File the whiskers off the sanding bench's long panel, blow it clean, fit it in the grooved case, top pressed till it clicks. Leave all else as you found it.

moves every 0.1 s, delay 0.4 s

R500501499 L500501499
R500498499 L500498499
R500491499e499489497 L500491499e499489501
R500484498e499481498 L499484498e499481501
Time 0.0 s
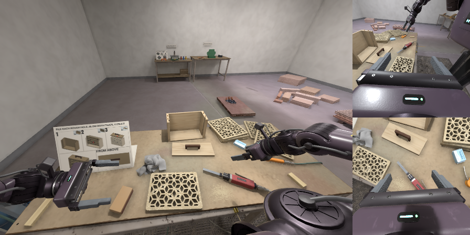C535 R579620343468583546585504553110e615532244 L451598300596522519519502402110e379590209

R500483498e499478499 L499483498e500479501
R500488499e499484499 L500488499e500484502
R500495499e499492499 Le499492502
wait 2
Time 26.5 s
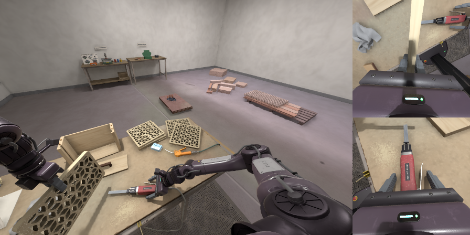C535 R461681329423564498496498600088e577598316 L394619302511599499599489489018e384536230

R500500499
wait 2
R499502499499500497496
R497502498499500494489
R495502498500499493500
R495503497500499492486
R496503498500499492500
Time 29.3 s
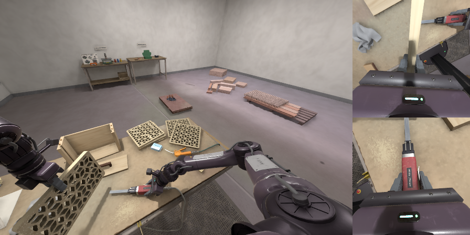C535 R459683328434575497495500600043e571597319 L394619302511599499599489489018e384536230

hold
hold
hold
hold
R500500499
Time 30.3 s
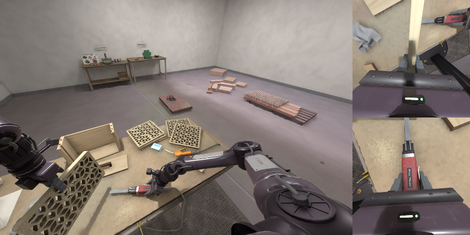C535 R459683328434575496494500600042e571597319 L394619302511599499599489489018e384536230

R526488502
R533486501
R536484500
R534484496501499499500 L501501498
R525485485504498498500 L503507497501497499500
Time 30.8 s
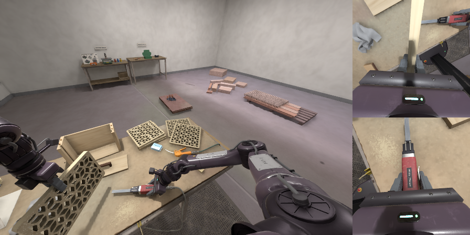C536 R465680328435576496494500600042e577594318 L394619302511599499599489489018e384536229

R515487473506498497500 L506514496501494498500
R505489465507498496500e506490499 L510522494500492496500
R498491463508497496500 L513528493500490495500
R495492464508497496500 L513531493500490495500
R495492463508497495500 L512529494500491496500
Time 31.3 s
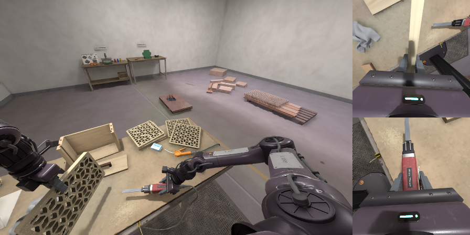C536 R480672322437578499492495600042e591586313 L395622301512599500599488494018e382538228

R496492462508497495500 L512526496500493497500
R496492463508497496500 L510524497501496498500
R495492464507497497500 L508521498501498499500
R494493466507497497500 L507518499
R490497475505498497500 L505514500
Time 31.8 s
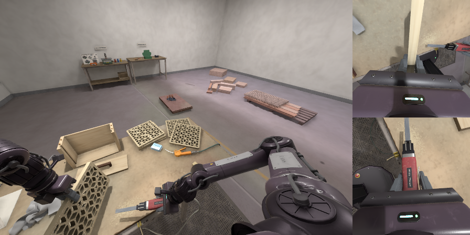C535 R479667302444583509486480597043e589588315 L402638299520598502597480511018e379547227

R486501486 L503510500
R487503494
R492503497 L501503499
R497502498
hold
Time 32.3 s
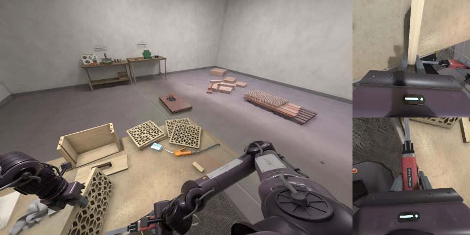C535 R473664288449584515481471594043e577596317 L405646299521598503597479513018e379552229

hold
hold
hold
hold
R502502499
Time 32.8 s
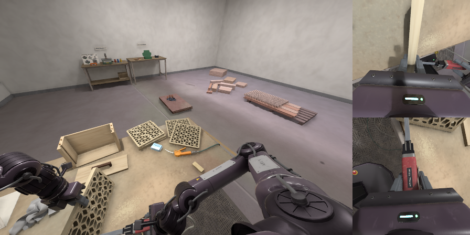C535 R470665287448584515481472594043e574597318 L405646299521598503597479513018e379552229

hold
hold
hold
R498502498501499500500
R492504497
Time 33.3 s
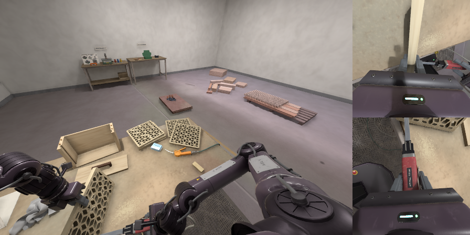C535 R470665287448584515481472594043e574597318 L405646299521598503597479513018e379552229

R483505496501500501500
R475506495499501501500
R467509493492502499500
R463510491485503497500
R476510487482504496500
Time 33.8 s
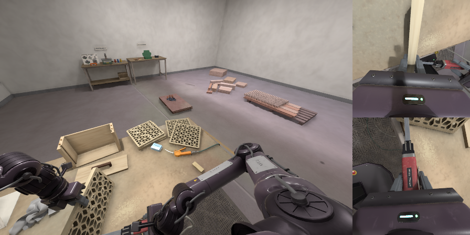C535 R466666287448584516481470594043e570600318 L405646299521598503597479513018e379552229

R492509485483504496500
R501505490490502498500
R503501496496499498500
hold
R501500498500498499500
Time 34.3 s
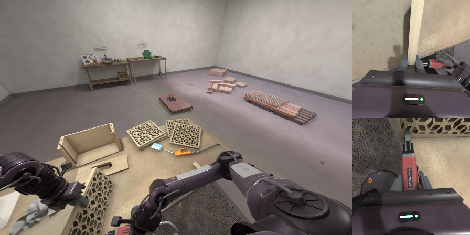C535 R452672282453588498487496599042e555609316 L405646299521598503597478513018e379552228

R501500497498499499500
R502500497496499499500
R502500498496499499500
R501500498497499499500
R501500498498499499500
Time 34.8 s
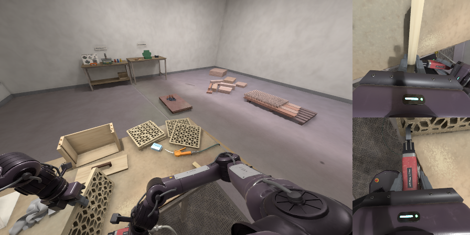C535 R452672281455589494488500599043e553609315 L405646299521598503597479513018e379552228

R501498500
R498492510503497501500
R495486520506497502500
R496490517504499502500
R499497507501501502500
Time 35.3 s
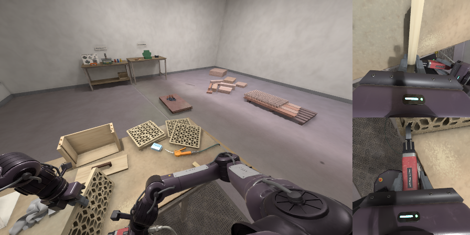C535 R452672281457590491489505599043e553609315 L405646299521598503597479513018e379552228

R501499502499502502500
R501498501497503502500
R500499501496503502500
R500499502497503502500
hold
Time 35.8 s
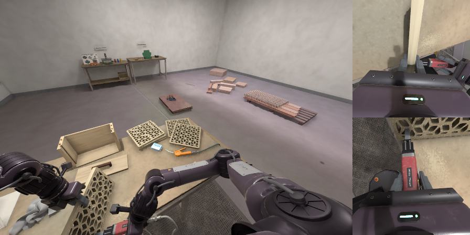C535 R450669286455589492485501599043e553606317 L405647299521598504597479513018e379552228

R501499502502502501500
R501499503512499503500 L501503497
R500499504523497504500
R500499503528496504500
R499498503528495505500
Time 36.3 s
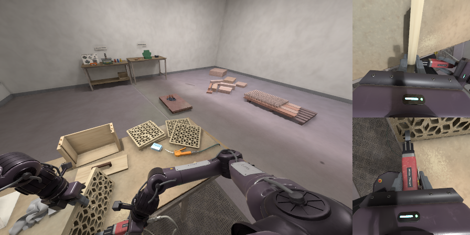C535 R450668286453588489486504599043e555607317 L405647299521598504597478513018e379552228

R499498503527495505500
R500497502526496505500
R500497501525496504500
R500498502526496504500
R500498502527496505500
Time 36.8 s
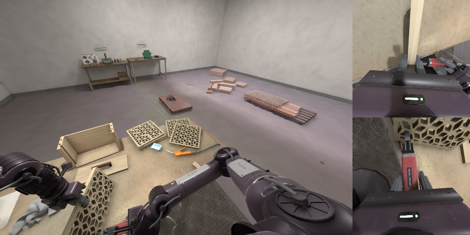C535 R449668287446580526477457587043e550602320 L405647299521598504597478513018e379552228

R501498502527496505500
R501497501519498504500
R502498501508501502500
R503499502502503501500
hold
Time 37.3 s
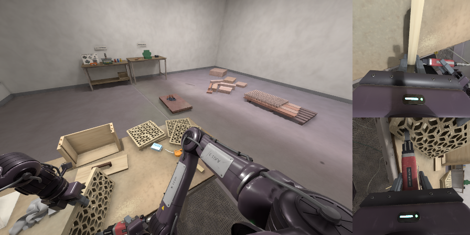C535 R450667288437555555474419552043e513581320 L405647299522598504597478513018e379552228

R500499500502502501500
R500498500504501502500
R501498500505501502500
R501499500504501502500
R501499500
